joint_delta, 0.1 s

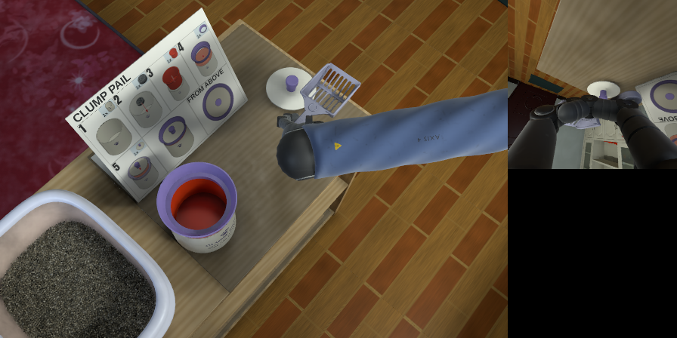R joints 133 45 -136 117 -82 -20 109, 784 -491 159, 43 -52 -74, 72 69 -6, 0, tips 0 -4 165, 15 -25 119, -15 31 178. Torso joints 532. Base. Camera 444 -28 1173, 30 -26 -92, -65 -76 0

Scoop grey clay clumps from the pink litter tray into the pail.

R538498531496496583450500t500507497i500500500m500483495 T499 B500500500
